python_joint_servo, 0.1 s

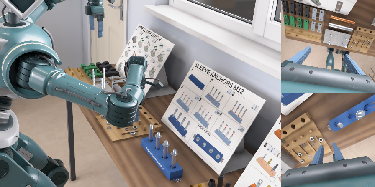R joints 73 50 -75 114 -99 97 -102, 413 -198 875, -1 -1 -100, -26 -97 1, 30. L joints 115 55 -87 106 -69 108 -125, 402 253 1088, 0 0 -100, 0 -100 0, 110. Torso joints 337. Base. Camera -84 -1330 1547, 38 82 -42, 92 -40 4
right.servo_j([1.281, 0.865, -1.316, 1.984, -1.724, 1.684, -1.789])
right.gripper.move(0.030)
left.servo_j([2.015, 0.968, -1.520, 1.856, -1.198, 1.890, -2.184])
left.gripper.move(0.110)
torso.move(0.337)
base.move(0.000, 0.000, 0.000)

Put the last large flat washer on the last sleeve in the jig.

right.servo_j([1.253, 0.742, -1.351, 2.011, -1.775, 1.679, -1.642])
